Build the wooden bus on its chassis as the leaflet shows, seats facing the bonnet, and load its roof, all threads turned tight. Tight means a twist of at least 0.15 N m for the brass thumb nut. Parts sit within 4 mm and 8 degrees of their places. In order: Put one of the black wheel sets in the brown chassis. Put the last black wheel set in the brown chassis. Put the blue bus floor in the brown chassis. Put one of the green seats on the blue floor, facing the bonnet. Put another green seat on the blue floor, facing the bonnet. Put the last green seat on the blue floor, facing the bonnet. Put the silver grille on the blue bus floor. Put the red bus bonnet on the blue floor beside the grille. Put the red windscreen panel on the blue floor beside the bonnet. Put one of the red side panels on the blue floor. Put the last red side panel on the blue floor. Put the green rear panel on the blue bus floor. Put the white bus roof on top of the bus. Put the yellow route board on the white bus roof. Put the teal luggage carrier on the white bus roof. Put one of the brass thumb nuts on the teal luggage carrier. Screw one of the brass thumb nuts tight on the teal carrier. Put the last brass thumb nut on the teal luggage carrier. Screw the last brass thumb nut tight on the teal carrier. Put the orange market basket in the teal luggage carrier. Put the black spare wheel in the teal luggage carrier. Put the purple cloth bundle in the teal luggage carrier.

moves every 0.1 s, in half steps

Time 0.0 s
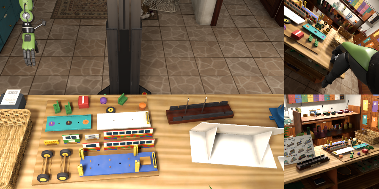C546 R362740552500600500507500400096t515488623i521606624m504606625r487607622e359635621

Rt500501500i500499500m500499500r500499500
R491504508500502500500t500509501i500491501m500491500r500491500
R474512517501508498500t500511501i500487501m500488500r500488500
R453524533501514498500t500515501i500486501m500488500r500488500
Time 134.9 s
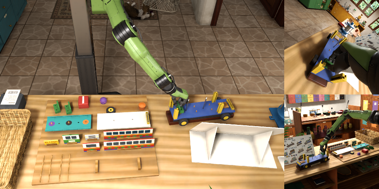C546 R563764494502600498599498517003t515537624i524554626m507555626r490543555e491664505

hold
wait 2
R500502500
R499504502
R502506501
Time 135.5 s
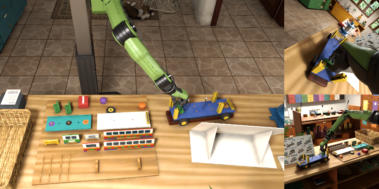C546 R563765494502600498599498517003t515537624i524554626m507555625r490543555e491665505

R502508501
R500508500
R500508500
R499510502
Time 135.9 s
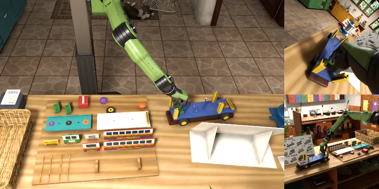C546 R563767494502600498599498517003t515537624i524554626m507555625r490543555e491666505

R499510502
R500508500
R500506500
R500504500
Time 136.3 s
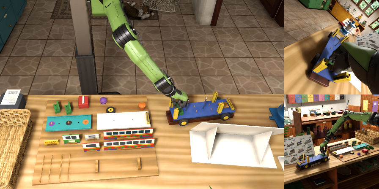C546 R563768494502600498599498517003t515537624i524554626m507555625r490543555e491668505

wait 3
Rt502513496i499494498m499494498
Rt501506498i499497499m500498499
Rt500499500i500501500m500501500
Rt500498500i500502500m500502500
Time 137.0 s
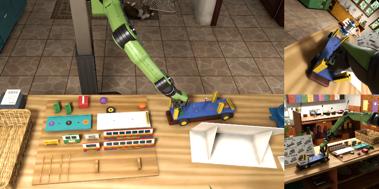C546 R563768494502600498599498517005t515536624i524555626m507556626r490543555e491669505

Rt500497500i500503500m500503500
Rt500496500i500504500m500504500
Rt500494500i500507500m500507500r500498504
Rt500496500r500499505
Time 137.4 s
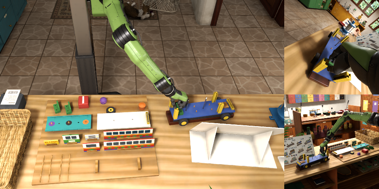C546 R563769494502600498599498517013t515531625i524560626m507559625r490543556e491669505

R502500501m500506500r500500506
Rm500506500r500499506
Rr500499505
Rm500506501r500498504
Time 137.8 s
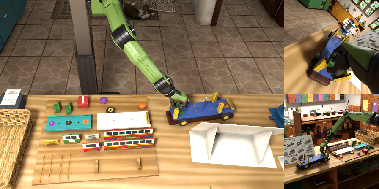C546 R562769494502600498599498517018t515529624i524564626m506562624r490541564e490669505

hold
Rm499506501
Rm499507501
hold
R507490501m500507501e504490501
R507474501t500501500e504474501
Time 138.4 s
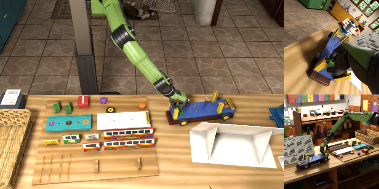C546 R562768494502600498599498517019t515529624i524564626m506563625r490540566e490669505

R507456501e506458502
R505444504e506450502
R502442507m501505501e506450502
R502448507e504452501
